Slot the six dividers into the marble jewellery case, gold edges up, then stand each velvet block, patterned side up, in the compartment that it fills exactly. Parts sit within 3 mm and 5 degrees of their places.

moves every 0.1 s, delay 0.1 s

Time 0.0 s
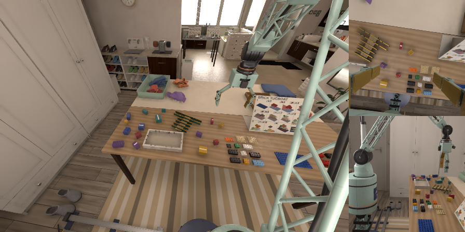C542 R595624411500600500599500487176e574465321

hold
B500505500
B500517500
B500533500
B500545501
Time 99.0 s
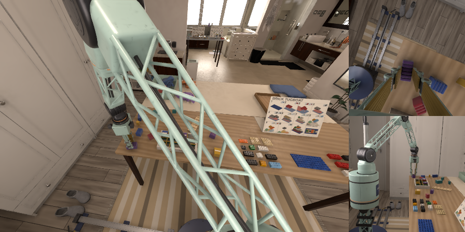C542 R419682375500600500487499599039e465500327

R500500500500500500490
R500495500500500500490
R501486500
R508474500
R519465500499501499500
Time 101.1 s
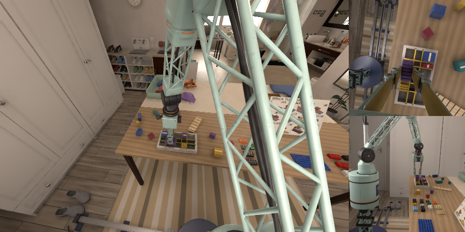C542 R496666375498600500511500599039e516474329

R511505500
R505504500
R502503500
hold
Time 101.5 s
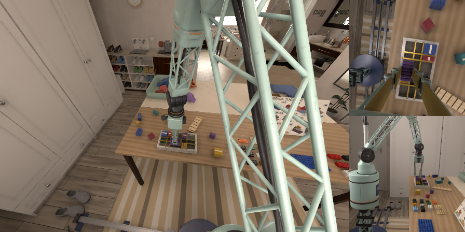C542 R501668375500600500512500599039e517475330

hold
hold
R500505500
R500511500
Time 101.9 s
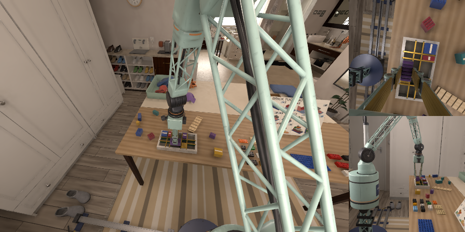C542 R501669375500600500512500599039e517475331

R500515500
R500514500
R500513500
R500512500
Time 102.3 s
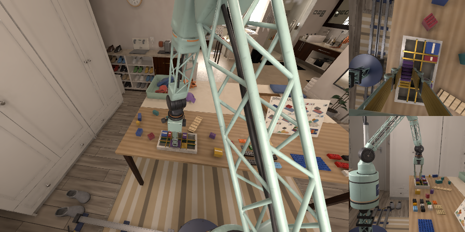C542 R501675375500600500512500599039e515480335

R500510500
R500508500
R500507500
R500505500
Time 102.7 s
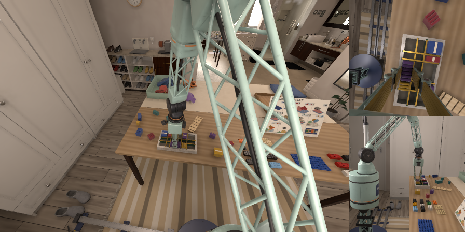C542 R501678375500600500512500599039e514482338

R500503500
hold
hold
R500501500500501500527
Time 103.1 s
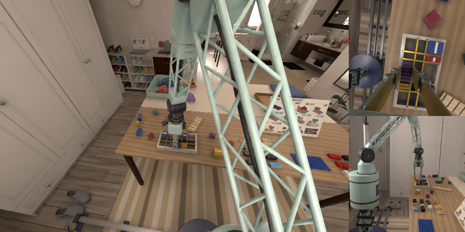C542 R501679375500600500512500599039e514483339

hold
R500501500500500500500
hold
hold
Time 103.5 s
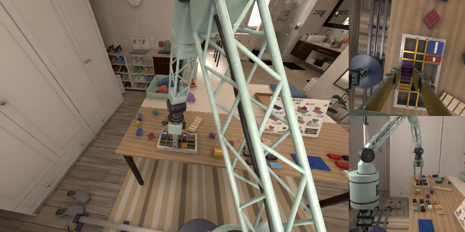C542 R501679375500600500512500599039e514483338

hold
hold
hold
hold
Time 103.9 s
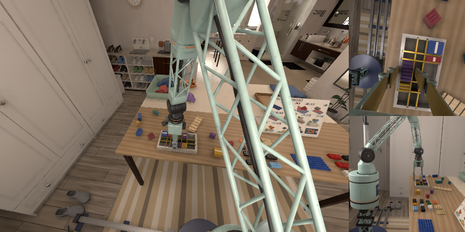C542 R501679374500600500512500599066e514483339

hold
R500494500
R501485500
R512481498500501500500
R530485495499503500500
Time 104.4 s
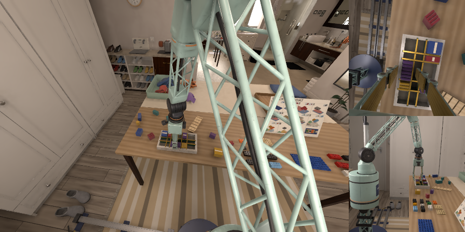C542 R503674374500600501513499599066e517479335

R545492492499503500500
R551498491500504500500
R552501491500504499500
R553502492500504499500
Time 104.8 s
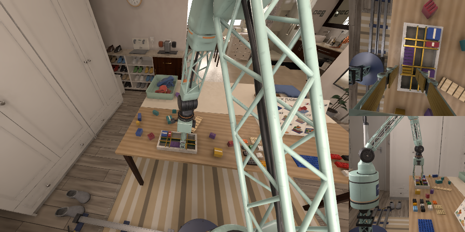C542 R520672372499600501517500598066e531475335

R553501491499503499500
R552501491499504499500
R552502491499504498500
R553502491500504498500
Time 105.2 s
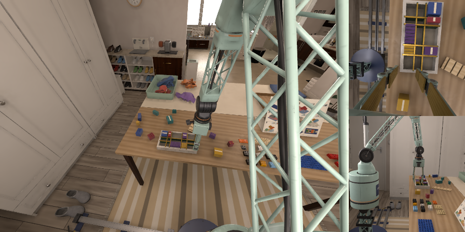C542 R544673368498600500523500597066e547474336

R553502491500503498500
R552501491500504498500
R548502492499503498500
R541501492499503498500
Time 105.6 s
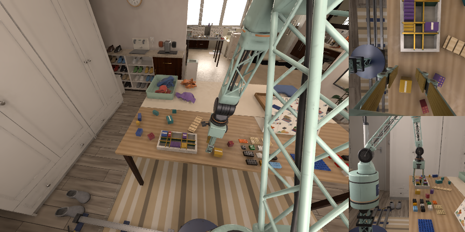C542 R563673365498600501528500596066e564474335

R531502494
R521503496
R512505498499501498500
R506505499
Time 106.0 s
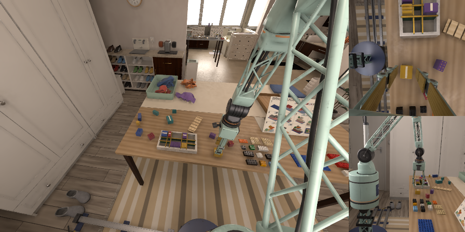C542 R575674362498600500530500595066e571475335

hold
hold
hold
R502507499500496499500
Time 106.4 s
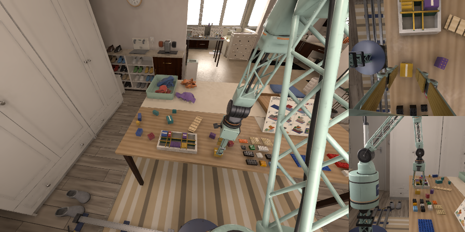C542 R575675362499600500530501595066e571476336

R504513498500493499500
R504516498500493500500
R502512498501496500500
R501508499501498500500
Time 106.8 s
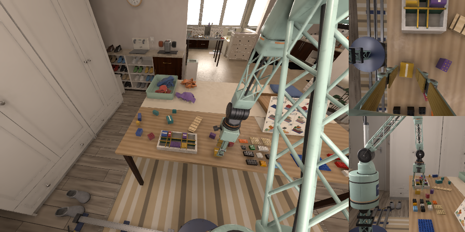C542 R577681362500600500522500598066e573480341

R500505500
hold
hold
hold
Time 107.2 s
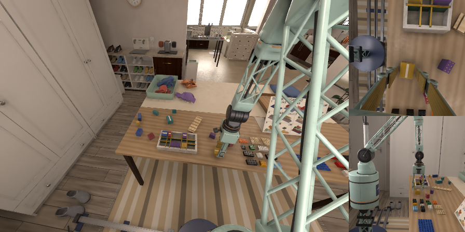C542 R577682362500600500522500598066e573481342

R500500500500500500460
R500501500500500500460
R500500500500500500460
R500500500500500500460
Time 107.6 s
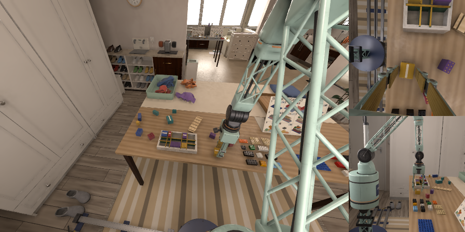C542 R577682362500600500522500598051e573481342

R500500500500500500490
R500500500500500500490
R500498500500500500490
R499490500
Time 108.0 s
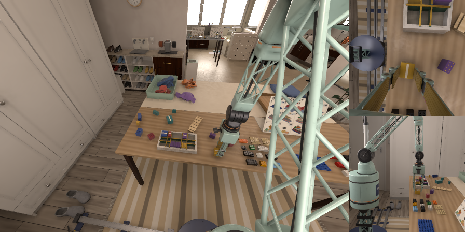C542 R577682362500600500522500598051e573481341

R497479502
R487467509
R476463517499498500500
R464472525499497500500
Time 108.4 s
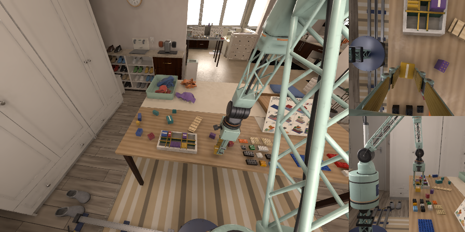C542 R573672364500600501522499598051e567472332

R457484531500497500500
R452495534500498501500
R451498533500497502500
R451501534501497502500
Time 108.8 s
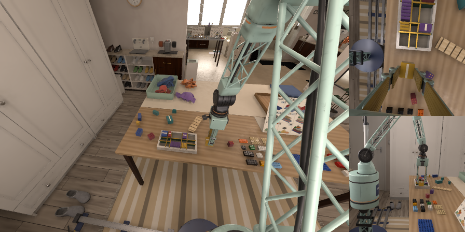C542 R556665376502600499518500598051e552472333

R452502532501497502500
R458501528501498502500
R467501523501498502500
R476504516
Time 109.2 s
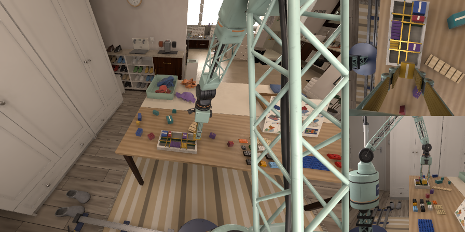C542 R538665389502600499514501599051e541476337

R484506511
R492505506
R497504503
hold
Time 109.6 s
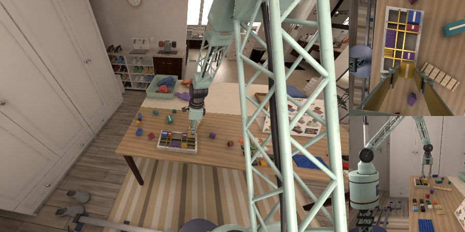C542 R532668393501600500513500599051e539478339

hold
hold
R501505499500499500500
R502511499
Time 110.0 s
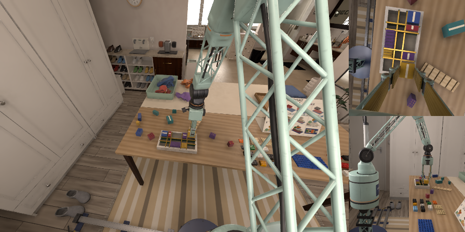C542 R532668393500600500513500599051e539478340

R502515500
R501514500
R501512500
R500512500
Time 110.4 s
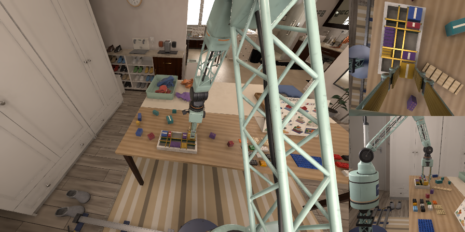C542 R533674393500600500512500599051e539482344

R500511500
R500509500
R500506500
R500505500
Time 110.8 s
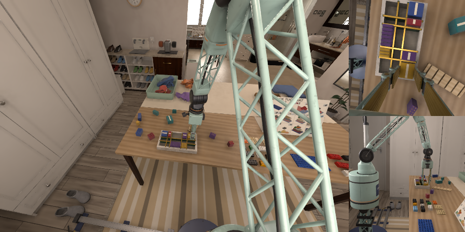C542 R533678393500600500512500599051e538485347

hold
hold
hold
hold
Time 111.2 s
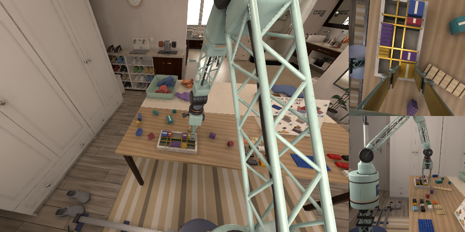C542 R533679393500600500512500599051e538485347

R500500500500500500515
hold
hold
hold
hold
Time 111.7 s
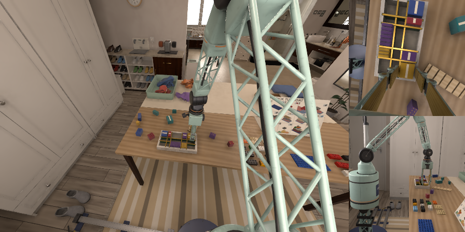C542 R533679393500600500512500599066e538485347

hold
R500495500500501500500
R499485501500502500500
R491481510500508500500
R478485525500517500500
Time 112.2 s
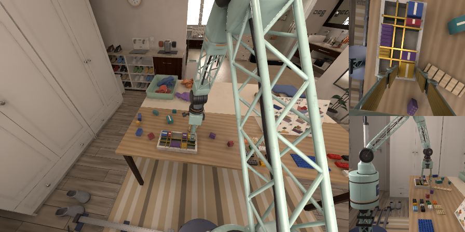C542 R532675393500600500515500599066e538482344

R467494538499524500500
R463499543499526500500
R463501544500526500500
R463502543501525501500
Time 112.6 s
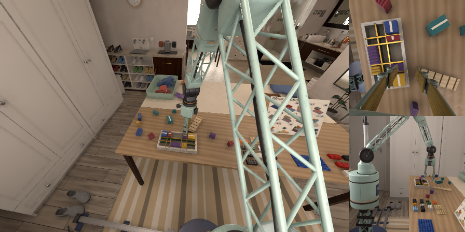C542 R519672408501600499547501588066e529489349

R463502543502525501500
R463502543502526501500
R463503543502526501500
R464502543502526501500
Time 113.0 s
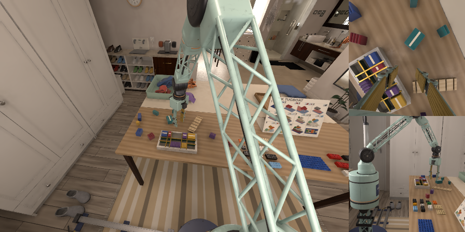C542 R502673428501600498579500561066e521498356

R466502540502523501500
R472502534502519501500
R478503525503515501500
R485504517503511501500
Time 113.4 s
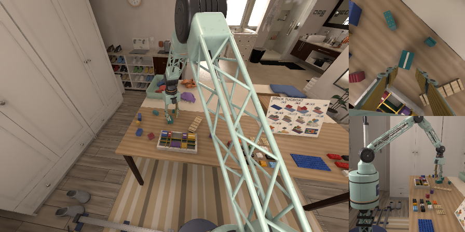C542 R491673441501600498592500538066e514508362

R491504510502507501500
R497504505
R499503502502501501500
hold
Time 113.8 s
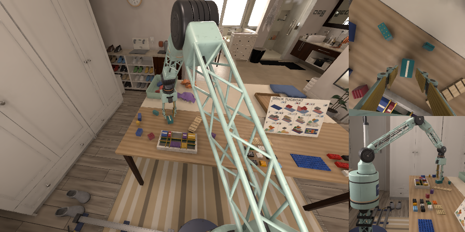C542 R488675445501600499596499530066e513510363

hold
hold
R500507500500502500500
R500513501500503500500
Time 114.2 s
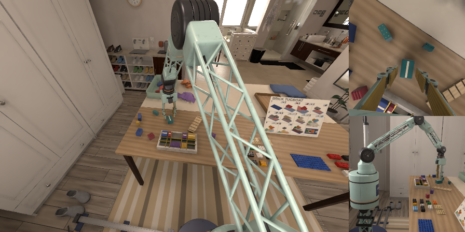C542 R488675445500600500596500529066e513510363

R500516501
R500512501500501500500
R500508501
R500506501
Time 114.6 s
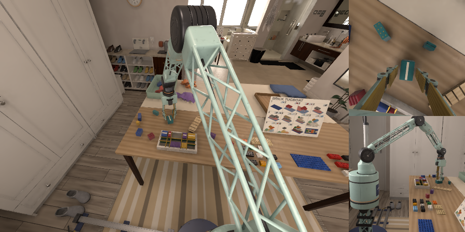C542 R488681446501600500596500526066e512514365

R500502500
hold
hold
hold
R500500500500500500460
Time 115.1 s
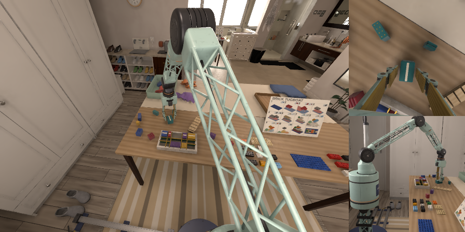C542 R488682446500600500596500526066e512514365

R500501500500500500460
R500500500500500500460
R500500500500500500460
R500500500500500500490
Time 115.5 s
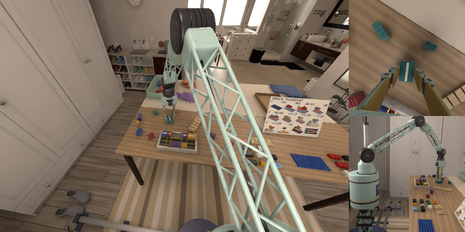C542 R488682446500600500596500526051e512514366

R500500500500500500490
R500495499500500500490
R500485499
R503473492500495500500
R507465480500485500500
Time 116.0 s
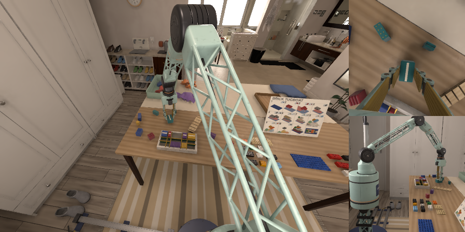C542 R488676444500600500596499529051e513510363

R511466467500475500500
R514475456499469500500
R516489450498467499500
R517496448497466499500
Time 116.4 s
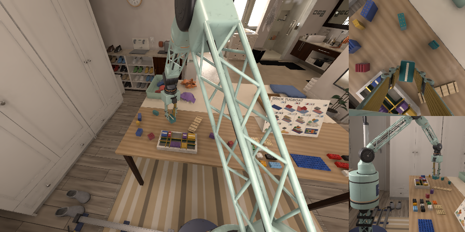C542 R493666428500600503576499565051e517493351

R516499447497466499500
R517501447497466499500
R516501451497469499500
R513500460498474499500
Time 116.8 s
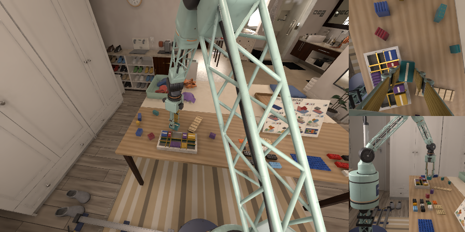C542 R500666406499600502537498593051e520483342

R509502470498480499500
R507504479497486499500
R504506488497491499500
R502505495498495500500
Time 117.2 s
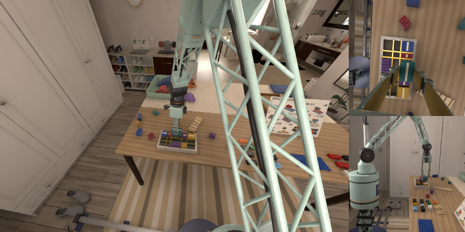C542 R503667397500600500514500599051e521481339

hold
R500501500
R500501500
hold
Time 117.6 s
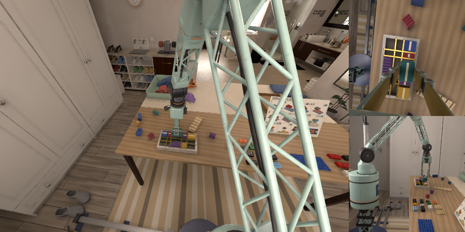C542 R503668396500600500513500599051e521481340

hold
R500505500500499500500
R499510500
R499514500500499500500
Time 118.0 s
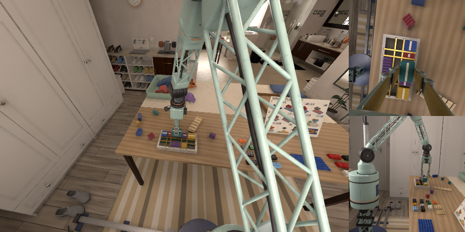C542 R503671396500600499512501599051e520483341

R500514500501499500500
R500513501
R500512500
R500510500
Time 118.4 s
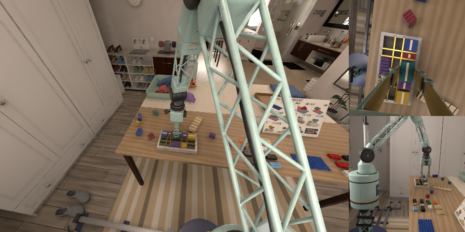C542 R503676396500600500511500599051e519486344

R500509500
R500507500
R500505500
hold
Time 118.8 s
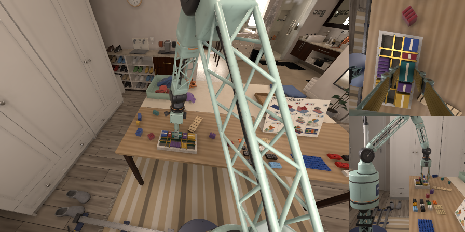C542 R503679396500600500511500599051e519488346

R500501500
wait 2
R500501500500500500510
R500501500500500500509
hold
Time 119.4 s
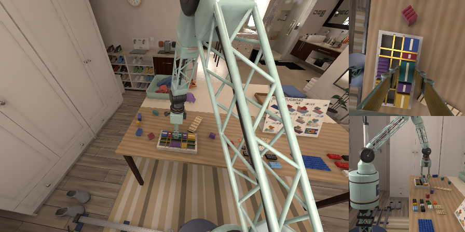C542 R503679396500600500511500599051e518488346

hold
hold
hold
R500495500
R499486500500501500500
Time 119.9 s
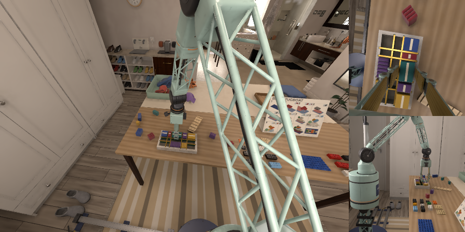C542 R503679396500600500511500599060e519488346

R489482500500506500500
R471485501499514500500
R457492501499519500500
R450498501500520500500
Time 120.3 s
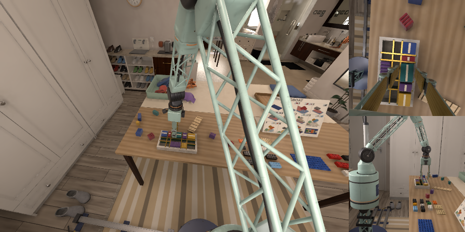C542 R493673397500600500528500596060e514485341

R450501501500520500500
R449502501500521500500
R449501502500521501500
R450501500500521502500
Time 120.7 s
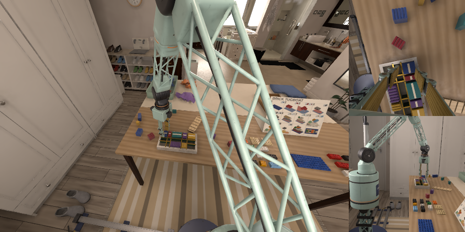C542 R475673397502600500552499585060e500489340

R454503501500519502500
R461502501501515502500
R471502501501511502500
R481503500500508502500
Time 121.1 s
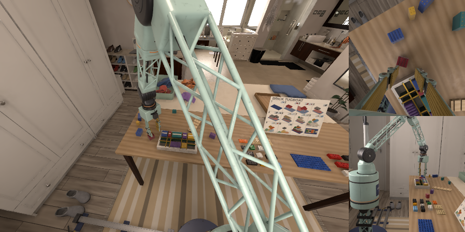C542 R456674397501600500573499568060e490493338

R488504500500506501500
R494504500500503501500
hold
hold
